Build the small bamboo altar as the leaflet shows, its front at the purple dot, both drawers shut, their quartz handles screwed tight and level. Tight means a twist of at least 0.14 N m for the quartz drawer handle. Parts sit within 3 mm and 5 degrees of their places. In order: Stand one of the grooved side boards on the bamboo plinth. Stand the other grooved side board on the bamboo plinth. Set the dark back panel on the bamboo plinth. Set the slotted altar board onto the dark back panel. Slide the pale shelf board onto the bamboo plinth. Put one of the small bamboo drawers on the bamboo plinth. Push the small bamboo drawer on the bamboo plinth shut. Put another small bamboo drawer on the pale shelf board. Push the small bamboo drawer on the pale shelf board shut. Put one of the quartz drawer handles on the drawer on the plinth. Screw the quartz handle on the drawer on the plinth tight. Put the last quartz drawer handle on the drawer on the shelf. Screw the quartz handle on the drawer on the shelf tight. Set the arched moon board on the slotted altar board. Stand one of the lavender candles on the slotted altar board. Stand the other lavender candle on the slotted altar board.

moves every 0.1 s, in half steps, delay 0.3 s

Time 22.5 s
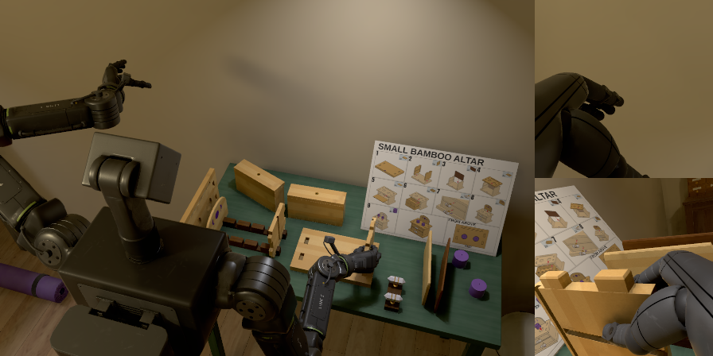C545 R558808480528552580596486475007t513527605i517547605m503547605r489544603l477543591e502781379 L406683531552543574570528435081t513510603i518411604m503411605r489410602l476412586e331672456

R500494500
hold
hold
hold
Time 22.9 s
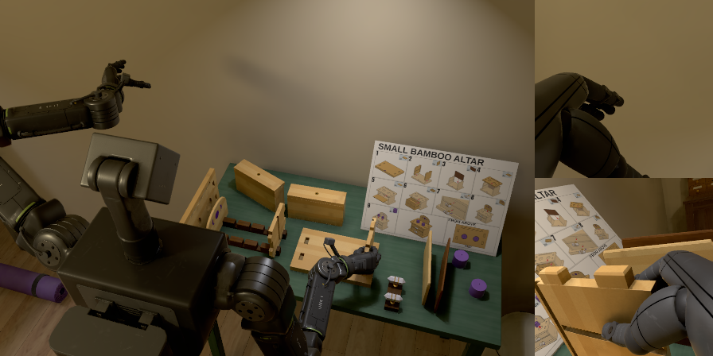C545 R558808480528553580596486475007t513527605i517547605m503547606r489544603l477543591e502782379 L406683531552543574570528435081t513510603i518411604m503411605r489410602l476412586e331672456

hold
R499492498
R501486497
R501480497
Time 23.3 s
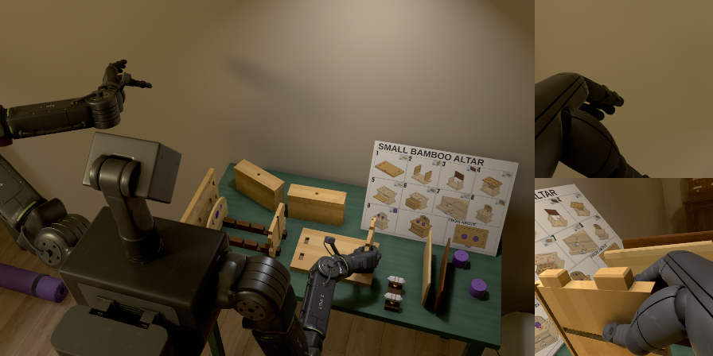C545 R558808480528553580596486475007t513527605i517547605m503547606r489544603l477543591e502782379 L406683531552543574570528435081t513510603i518411604m503411605r489410602l476412586e331672456

R501482497
R499488498
hold
R499496498
